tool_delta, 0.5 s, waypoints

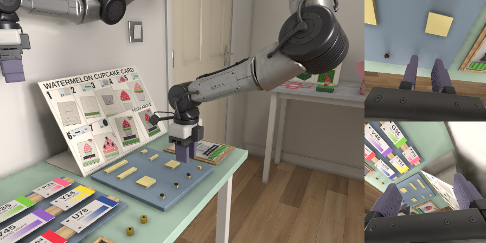R -415 109 673, 0 100 0, -57 0 82, 94. L 10 349 711, 0 100 0, 55 0 83, 27. Base. Camera 417, 0 33 94, 100 0 0

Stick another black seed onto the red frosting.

R499500500 L489483510500500497500 B500500500
